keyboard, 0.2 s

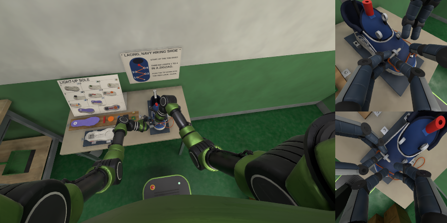R -57 877 443, -11 95 28, 52 -18 84, 11, tips 0 -14 145, 12 14 146, -12 14 146. L -106 913 446, 54 59 60, 73 2 -68, 0, tips 0 5 145, 12 -7 148, -12 -1 146. Base. Head -8 60. Camera 1003, 0 87 50, 100 0 0

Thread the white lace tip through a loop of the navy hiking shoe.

R> a1 f2 w1 z2
